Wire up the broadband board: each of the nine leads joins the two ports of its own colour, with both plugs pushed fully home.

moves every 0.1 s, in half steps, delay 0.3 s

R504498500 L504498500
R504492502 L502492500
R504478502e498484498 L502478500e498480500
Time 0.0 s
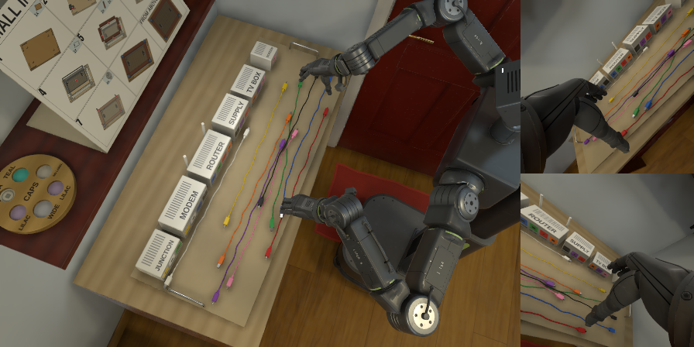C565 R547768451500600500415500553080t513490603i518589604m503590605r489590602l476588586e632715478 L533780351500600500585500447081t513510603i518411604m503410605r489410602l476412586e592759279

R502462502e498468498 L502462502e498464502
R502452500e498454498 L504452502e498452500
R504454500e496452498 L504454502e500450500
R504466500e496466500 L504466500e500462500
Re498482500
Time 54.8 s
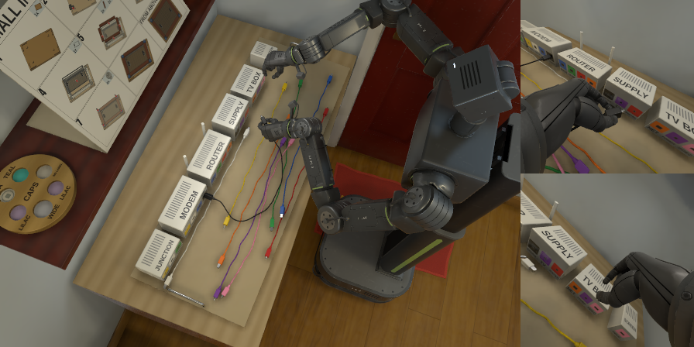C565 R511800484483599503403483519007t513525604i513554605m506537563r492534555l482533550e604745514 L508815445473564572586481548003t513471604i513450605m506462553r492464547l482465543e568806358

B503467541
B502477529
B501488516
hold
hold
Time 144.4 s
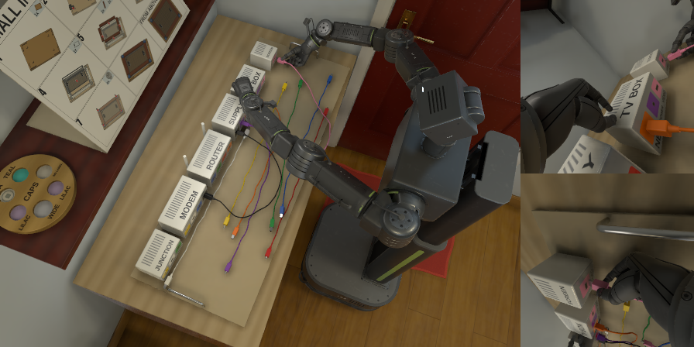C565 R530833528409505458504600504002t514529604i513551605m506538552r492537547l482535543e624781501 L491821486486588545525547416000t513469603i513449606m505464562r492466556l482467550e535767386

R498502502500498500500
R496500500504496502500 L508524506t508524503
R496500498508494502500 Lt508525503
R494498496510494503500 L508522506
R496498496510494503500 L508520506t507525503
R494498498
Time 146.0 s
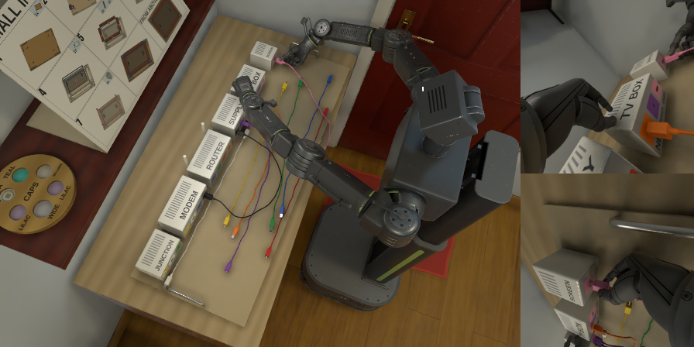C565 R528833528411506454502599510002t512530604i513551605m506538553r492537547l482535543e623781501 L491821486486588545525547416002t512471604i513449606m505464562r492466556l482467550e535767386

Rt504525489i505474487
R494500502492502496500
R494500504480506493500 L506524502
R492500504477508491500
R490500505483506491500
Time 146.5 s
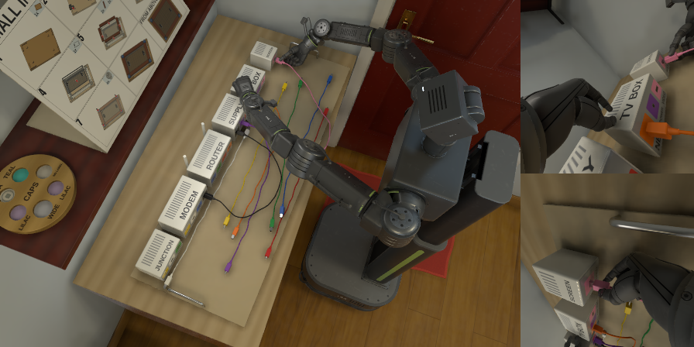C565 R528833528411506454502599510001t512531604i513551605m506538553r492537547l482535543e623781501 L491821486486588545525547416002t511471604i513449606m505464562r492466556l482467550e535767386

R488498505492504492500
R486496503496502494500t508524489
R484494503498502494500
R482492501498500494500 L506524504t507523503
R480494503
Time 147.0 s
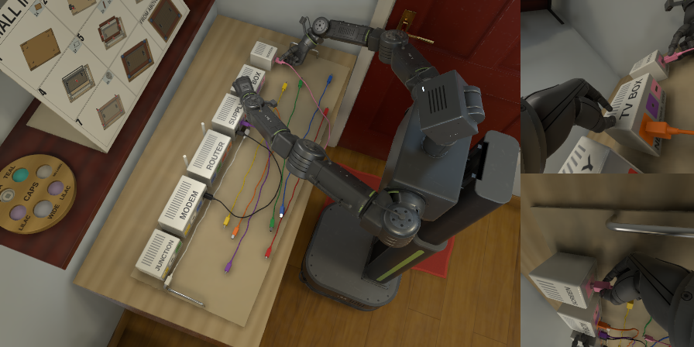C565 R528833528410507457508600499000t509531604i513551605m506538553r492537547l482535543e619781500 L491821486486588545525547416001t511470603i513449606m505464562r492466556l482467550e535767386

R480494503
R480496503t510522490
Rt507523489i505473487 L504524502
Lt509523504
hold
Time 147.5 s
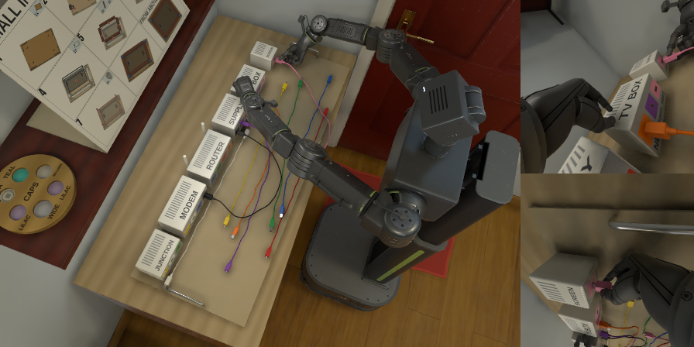C565 R527832528411509456512599498000t508533603i513552605m506538553r492537547l482535543e617780500 L492821486486588545525547416002t510470603i513449606m505464562r492466556l482467550e535767387

Lt510522504
Lt510523503
R484498501498502502500t509524488i506468484
R486498501492502502500t510525487i507467483
R486498499486502503500 Lt511523503
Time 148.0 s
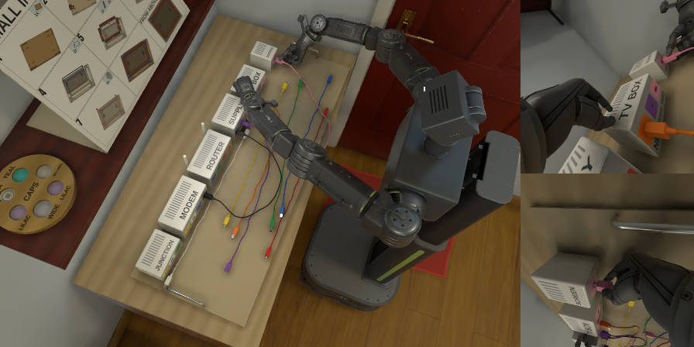C565 R527832529411510456512599498000t507534602i513553606m506538553r492537547l482535543e616780500 L492821486486588545525547416001t510470604i513449606m505464562r492466556l482467550e535767386

R484498501484502503500
R482498501486500503500 L504526504
R480498501490500503500 L504526504t510524503
R480498503 Lt510524502
R480498503
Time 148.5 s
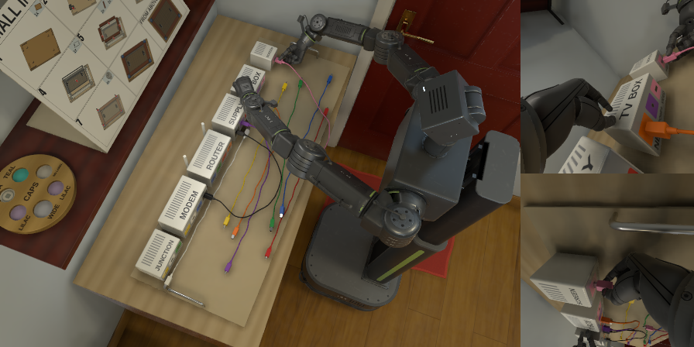C565 R526832529410506456511599490000t507534602i513553606m506538553r492537547l482535543e614782499 L491821486486588545525547416001t511470604i513449606m505464562r492466556l482467550e535767386

hold
hold
hold
R492504500500500500500t507517493i504477491
R498510500t502504499i501494499
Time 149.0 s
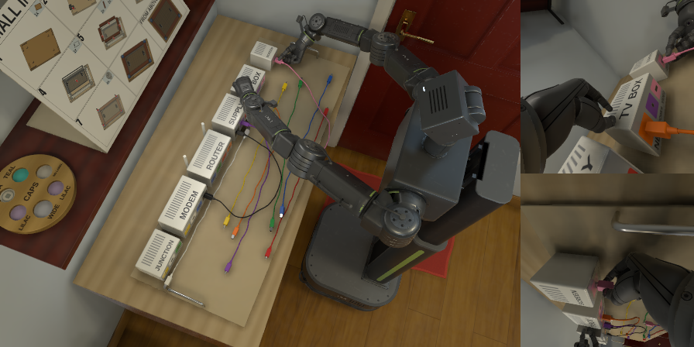C565 R526832529410504456511599488000t505535602i513554606m506538553r492537547l482535543e611782499 L491821486486588545525547416001t511470603i513449606m505464562r492466556l482467550e535768387

R498512502t500499500i499500500
R500510500t500498500i498501500
R508506496506500504500t501498500i499502500 Lt509524504
R517504489514500507500t502502500i500500499
R527502486519500509500t501500500i500502500 Lt508523504
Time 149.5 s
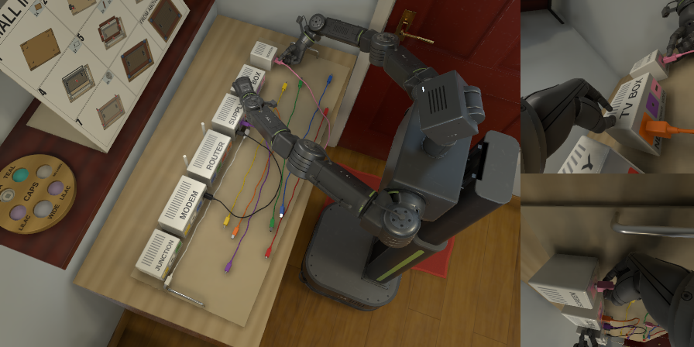C565 R526833529410505456511599488001t504532602i513555606m506538553r492537547l482535543e611782498 L491821486486588545525547416001t512470603i513449606m505464562r492466556l482467550e535767386

R531502484521500511500i500501500
R523502489t500500499 Lt507523503
Ri500499500
R504500500502500502500t503496501m500499504r500499501l501498502
Rt505495502i500498499m500498506r500498503l500498504
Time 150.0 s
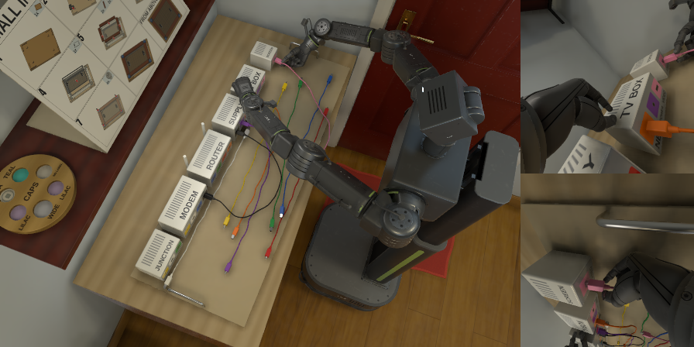C565 R531833526410505457505600499003t506531602i513556606m506538553r492537547l482535543e625781501 L491821486486588545525547416001t513470603i513449606m505464562r492466556l482467550e535767386

R500502502t505495502m500500504r500499505 Lt507522504
Rt504496502m500500502r500499503
R500504502t503503501i501496500m499500505r500499506l501500504
R498508502i500496500 Lt507522503
Rt501505500 L506528506
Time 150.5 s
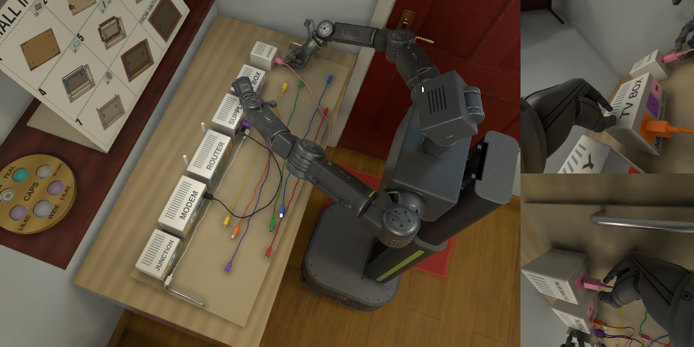C565 R531833525410504457504600500007t511526604i513554605m506537558r492535551l482533547e626781501 L491821486486588545525547416001t512469603i513449606m505464562r492466556l482467550e535767386

R498508502t500505500i500496500l500500501
Rt500504500i500496500
Rt500504500i500496500 L508528506t506523503
R498504502t500502500i500499500
Rt501507498i501494498m500500499r500500499l500500499
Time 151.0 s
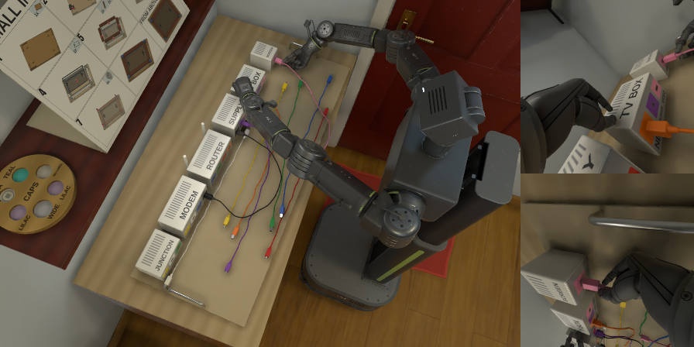C565 R531833525410504457504600500000t512531605i513549605m505536563r492534556l482533550e626781501 L491821486486588545525547416000t512469603i513449606m505464562r492466556l482467550e536768387

R498502502t501513495i502488495m500500497r500500497l500500498
R500500504t502517493i503484493l501500498
R498496506i503485494m500500497l501500498
R494494508m500500497r500500498l501501498 Lt507522504
R492492508r500500498 L506528504
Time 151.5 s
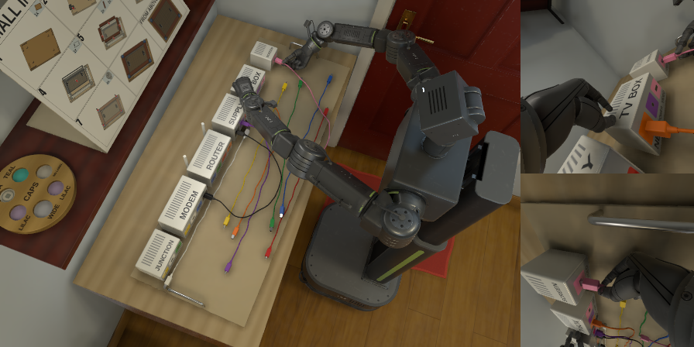C565 R531833525410504457504600500000t513533604i513548605m505537560r492534553l482533548e626781501 L491821486486588545525547416000t512469603i513449606m505464562r492466556l482467550e535768387

R488494509m501500497r500500498l500500498
R484496507 L506530506
R482496507m500500497r500500498l500500498 L506532506
R480498507
R479500509 L504534506e516534505
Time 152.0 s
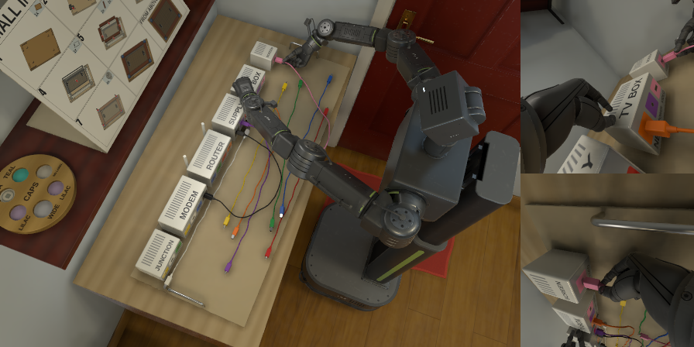C565 R532832526410505456505600500000t512535604i515549606m506537556r492534551l482533546e625781501 L491821486486588545525547416000t511469603i513449606m505464562r492466556l482467550e535768387

R477500509m500501498r500501498l500501499 L504534506e514534505
R475500510 L504536506t508524504e514532505
R475502510 Le514528507
hold
R480502507 Lt509527504
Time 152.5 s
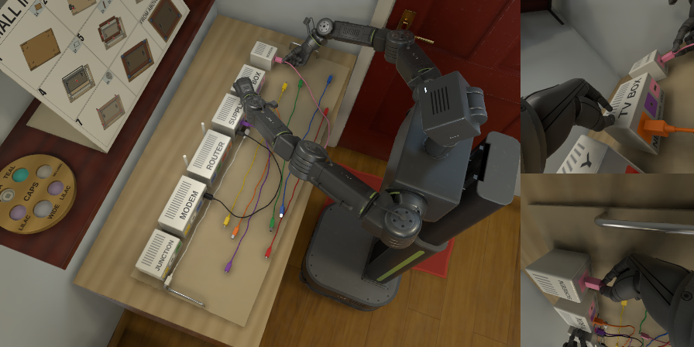C565 R531831526410505456505600500000t511535604i514549606m505537553r492535548l482534544e624781501 L492821485485588545525548416000t510467603i513449606m505464562r492466556l482467550e536769387

R490504503r499501499l500501499 L502532508
R494504502 L502530508t508528504
R494504504 L505530510
Lt507529504
hold
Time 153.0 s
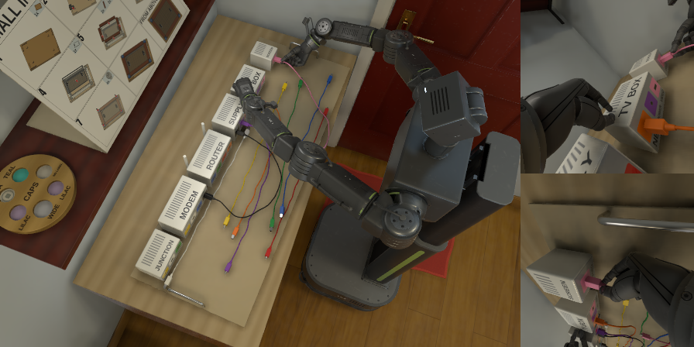C565 R530831526410505456505600500000t512535604i515549606m505538553r491535547l482535543e623781501 L491822485486588545525547416000t512467603i513449606m505464562r492466556l482467550e536769386

Lt506529503
hold
R492504504t502513495r500501500 L506530508t506529503
R496504504t501508497i500488496m500500502r500500501l500500501 L506520506
R500502502t500497499i499497498m500500505r500499503l500499502 L506506504t505529504
Rt500490500i498504499m500498507r500498507l501498506 L510490501t505528504
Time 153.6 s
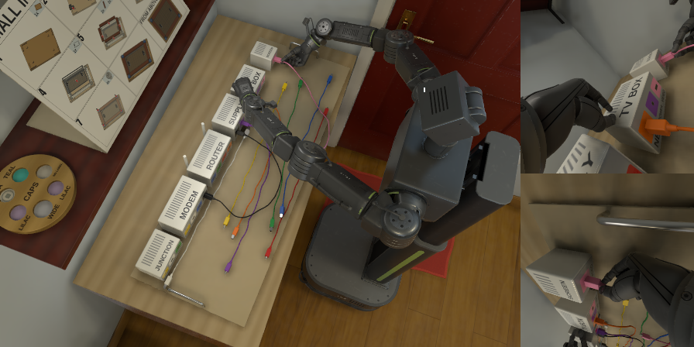C565 R530832526410504456505600500000t512535604i515549606m505538553r491536547l482535543e624781501 L491821485486588545525547416000t513468602i513449606m505464562r492466556l482467550e536769386

R502496500t501490501i499506500m500499507r500499504l500499504 L514474495
R508474496t501491501i499507501 L523458487
R513446489t500496500i499504500r500500502l500500501 L531446476t505520501
R519418487t500499500i500501500m500500501 L534444472t501508500
R521400487t500501500m500500501 L539448474t497485500
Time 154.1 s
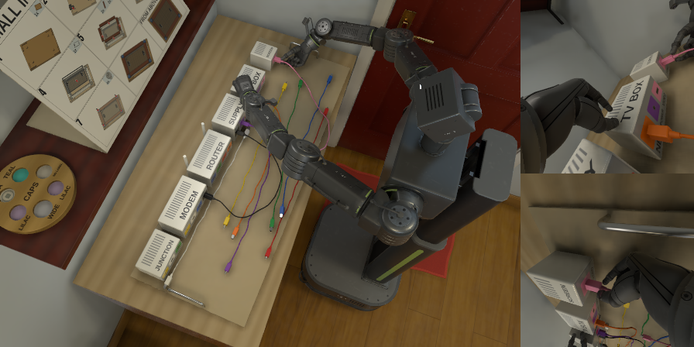C565 R530832527410504457505600500008t513524605i513554605m505536561r491534552l481534548e626780502 L492818486486588545525547415017t516486606i513449606m505464562r492466556l482467550e530763382

R521394487i501486498r500500502l500500501 L541458476500500502500t496479499
R519400487i501474498 L539466476t496481498
R519422489i500459498 L529476480
R516444491i500447497
Ri501485497
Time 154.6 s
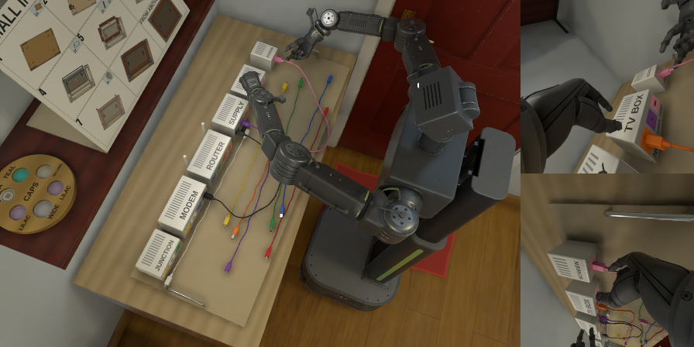C565 R533816526410505457506600500027t513524605i514592603m505536562r491534555l481533549e635771504 L499809482486588545526547415007t513476606i513449606m505464562r492466556l482467550e523752374

Ri499505502 L500504500
Ri498511504
Ri499507502
hold
R506496494
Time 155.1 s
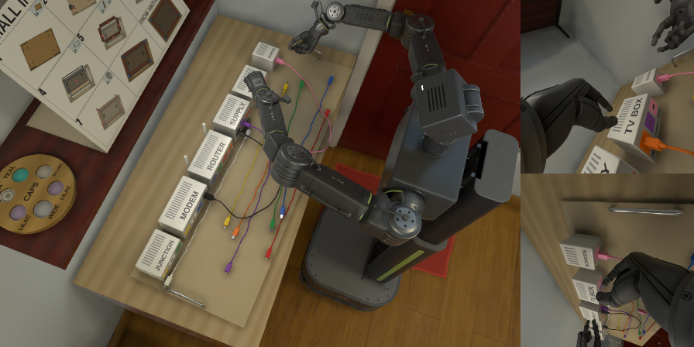C565 R534810525410504457505600500007t512524605i513551605m505536563r491534556l481534549e637768504 L501808481486588545525547415003t513472605i513449606m505464562r492466556l482467550e523751373

R506496494 L504496494
R504496492 L502498494
R504494492 L502498494
R504494492 L502498494
hold
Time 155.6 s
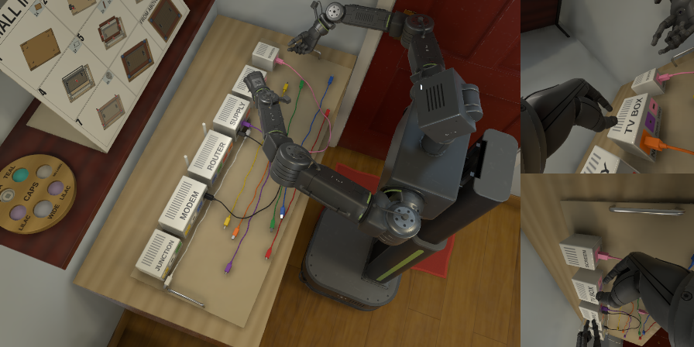C565 R535809525410504457505600500008t512524605i513554605m505536563r491534556l481534549e638768504 L501807481486588545525547415003t513472605i513449606m505464562r492466556l482467550e523750373

hold
hold
L492494474
L485490451
L473484419
L466480398
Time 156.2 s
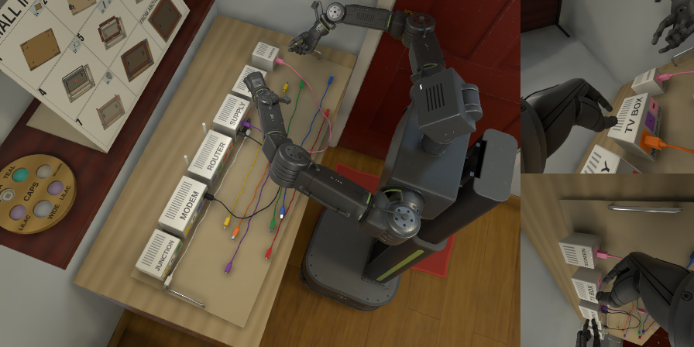C565 R535809524410504457505600500008t512524605i513554605m505536563r491534556l481534549e638768505 L501807480486588545525547415003t513472605i513449606m505464562r492466556l482467550e522750372

L459476382
L457474374
L459476376
L461478384
L468482402
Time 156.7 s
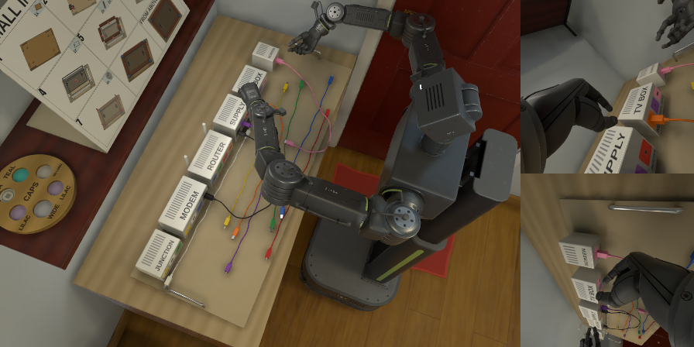C565 R535809524410504457505600500008t512524605i513554605m505536563r491534556l481534549e638768505 L495804463485588545525547416003t513472605i513449606m505464562r492466556l482467550e514747352

L473484421
L483490451
L492496474
hold
hold
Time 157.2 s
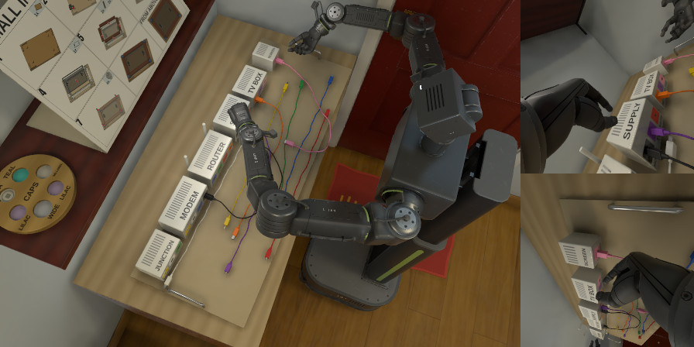C565 R535809524410504457505600500008t512524605i513554605m505536563r491534556l481534549e638768504 L487800442485588545525547416003t512472605i513449606m505464562r492466556l482467550e512744334

L502498496
hold
R500496496508498500500t500497500i500503500 L502498496500496500500
R500496498520496499500 L502498498500492500500
R500496498532494500500t500498500 L500498498500486500500
R502496498540492500500 L500500500502482500500
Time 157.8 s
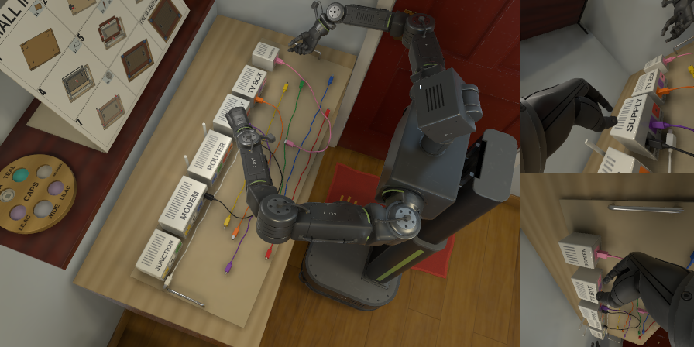C565 R535809524410504457505600500008t512524605i513554605m505536563r491534556l481534549e638768505 L487800440486588545525547415003t512472605i513449606m505464562r492466556l482467550e512743333

R502496496544490499500 L492500500502478498500
R500494496548490499500 L484502503502478498500e501498518
R496494492548490499500 L474502506500478500500e501498524
R491496486548490499500 L466504508500478500500
R487496481548490499500 L458504508500480500500
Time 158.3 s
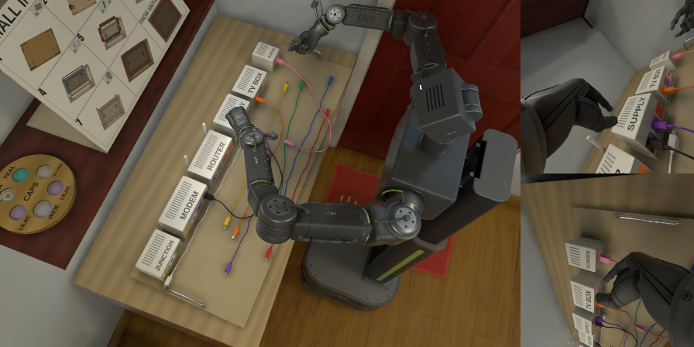C565 R535809524412516454505597525012t512522605i513557605m505536563r491534556l481534549e640765505 L486800441481588543535547419003t512472605i513449606m505464562r492466556l482467550e512744334

R480496473548490499500 L456504509500480500500
R476498467548490499500 L454504509500484500500
R470500460548490499500e480500503 L458504508500486500500
R465500454548488499500e476508501 L462504506500490500500
R461500448548488499500e468512502 L470504506500492500500
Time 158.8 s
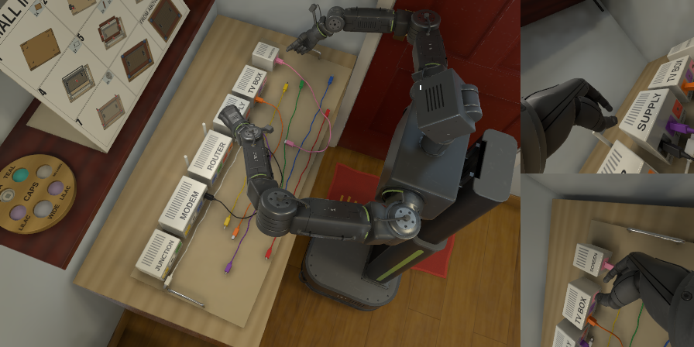C565 R533809521416532456502582557012t512522605i513557605m505536563r491534556l481534549e641764505 L478801443475588540547547425003t512472605i513449606m505464562r492466556l482467550e512745340

R454502441548490499500e462522500 L478502501
R448502435548490501500e452530499 L488500501
R444502427548490501500e442538495
R437502424548490501500
R433504416548490501500
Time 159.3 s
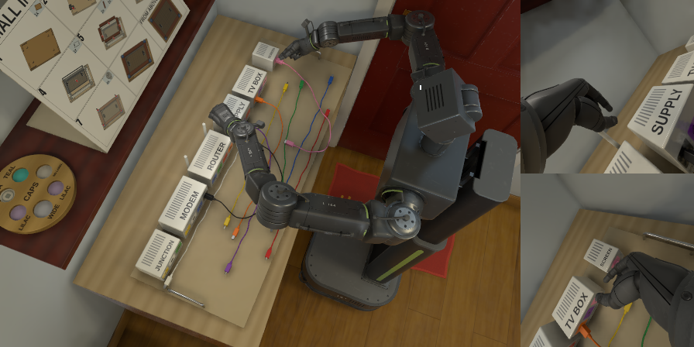C565 R525810511420547464498559581012t512522605i513557605m505536563r491534556l481534549e634767505 L471802444473589538551547428003t512472605i513449606m505464562r492466556l482467550e512745343

R427506410548490501500
R422506402548490501500
R418508397548490499500
R420506399544492499500e387544453
R426506404538492500500e395534450
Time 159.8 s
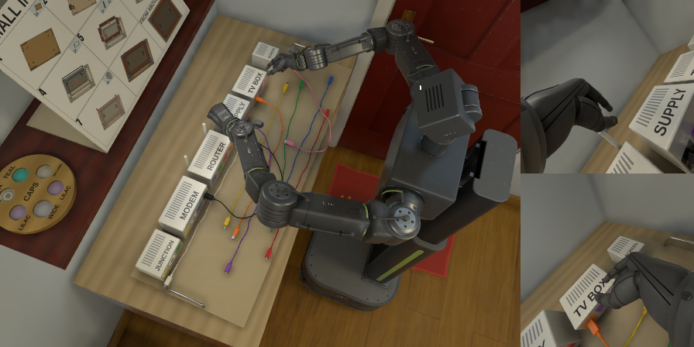C565 R511812495422558476491528596012t512522605i513557605m505536563r491534556l481534549e618777502 L470802445473588538551547428003t512472605i513449606m505464562r492466556l482467550e512745344

R437504420526494500500e413524455
R450504435516496501500e432520460
R465502454e452514469
R482502473e473508482
hold
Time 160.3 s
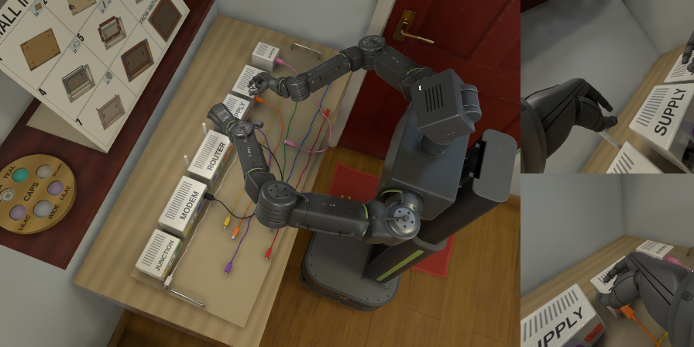C565 R495814477424563487485501599012t512522605i513557605m505536563r491534556l481534549e598784493 L470802444473588538552547428003t512472605i513449606m505464562r492466556l482467550e512745344

hold
hold
hold
hold
R502498500 L502500500
R500500504 L500500502
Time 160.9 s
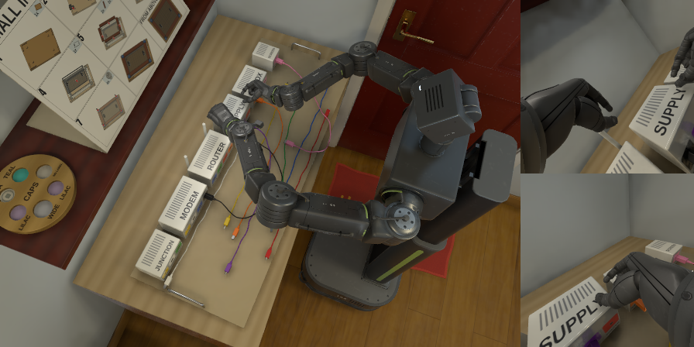C565 R492815473423563488485499599012t512522605i513557605m505536563r491534556l481534549e595785491 L470802444473588538551547428003t512472605i513449606m505464562r492466556l482467550e512745344

hold
L500500500
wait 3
B499503498
B496509492
B491518483
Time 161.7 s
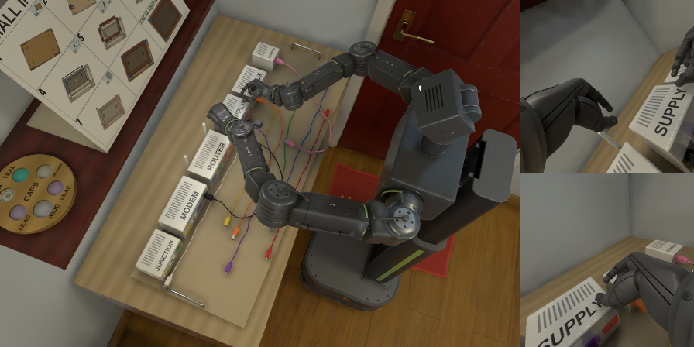C565 R491815473423563488485499599012t512522605i513557605m505536563r491534556l481534549e595785491 L470802445473588538551547428003t512472605i513449606m505464562r492466556l482467550e512746344

B487527475
B484535468
B481543462
B479549456
B477554451
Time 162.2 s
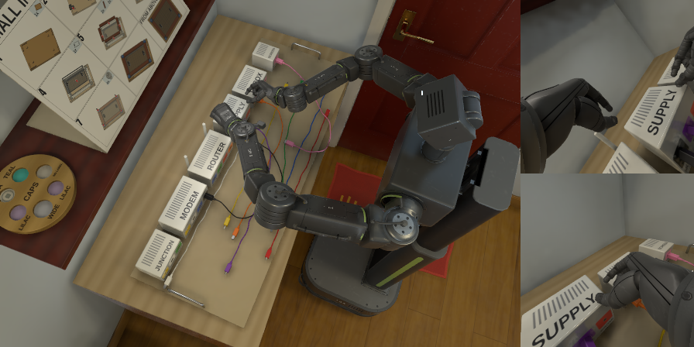C565 R498815471423563493490499600012t512522605i513557605m505536563r491534556l481534549e604785480 L475802444476588540547547425003t512472605i513449606m505464562r492466556l482467550e511746339

B475558447
B474561445
L502498496 B474562444
B474562444
B475561445
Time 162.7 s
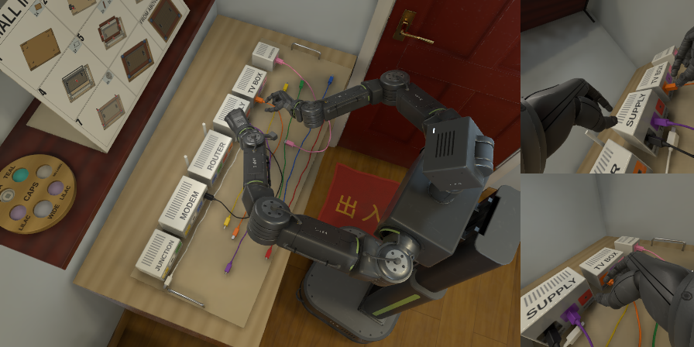C565 R517815461423563507509499600012t512522605i513557605m505536563r491534556l481534549e623785449 L489802439483588544533547418003t512472605i513449606m505464562r492466556l482467550e505746329

B476558448
B477553452
B479547457
B482540463
B485533470
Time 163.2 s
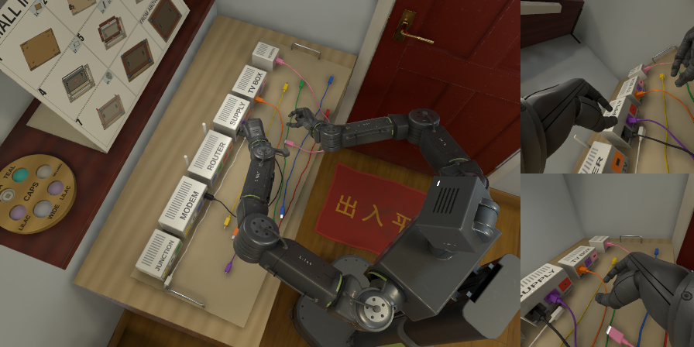C565 R534815445426563523529499596012t512522605i513557605m505536563r491534556l481534549e636785413 L503802429493588546515547413003t512472605i513449606m505464562r492466556l482467550e497746320

B489525477
B493517485
B497507493
hold
hold
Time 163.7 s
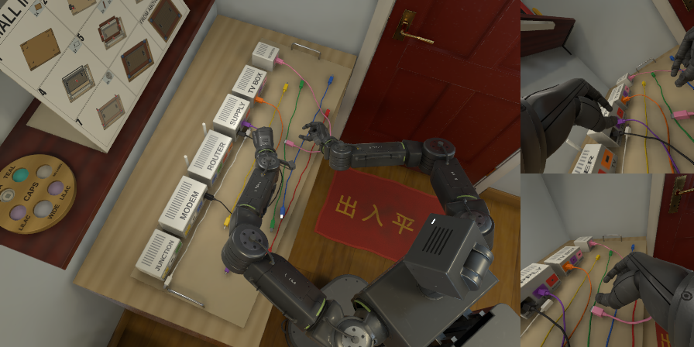C565 R543815435429563532540499591012t512522605i513557605m505536563r491534556l481534549e640785393 L510802423498588547505547412003t512472605i513449606m505464562r492466556l482467550e491746315

hold
hold
hold
hold
hold
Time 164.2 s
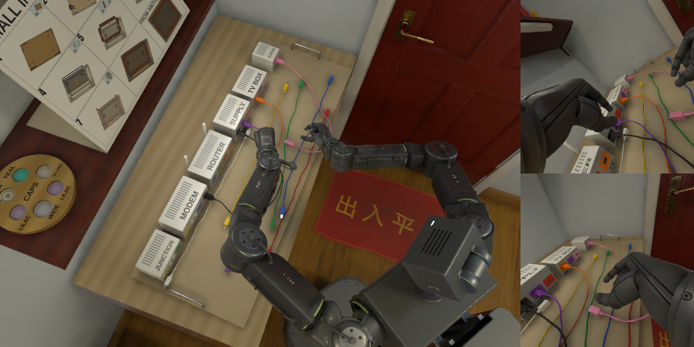C565 R544815435429563532541499591012t512522605i513557605m505536563r491534556l481534549e641785393 L511803423498588547504547412003t512472605i513449606m505464562r492466556l482467550e491746315

hold
hold
hold
R492522498500502500500t500499500i500501500
R484550501500504500500
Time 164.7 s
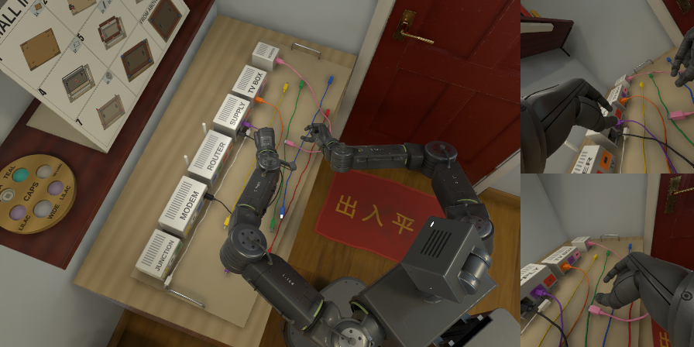C565 R544815435429563532541499591012t512522605i513557605m505536563r491534556l481534549e640785393 L511802423498588547504547412003t512472605i513449606m505464562r492466556l482467550e491746315

R474576504500506500500
R470590506500508500500e447538479
R468592506498508500500e443536477
R470584506500508500500e443532477
R474568506
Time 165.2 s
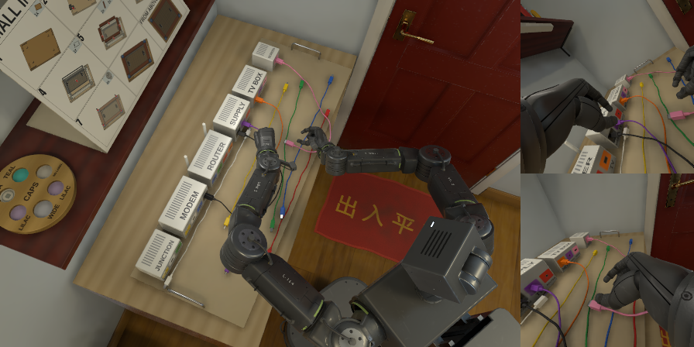C565 R541826436430563534543500590013t512521604i513558605m505536563r491534556l481534549e635790391 L511802423498588547504547412003t512472605i513449606m505464562r492466556l482467550e491746315

R480550505500502500500
R488530503
hold
Rl501499501
Rt501503500i500497500
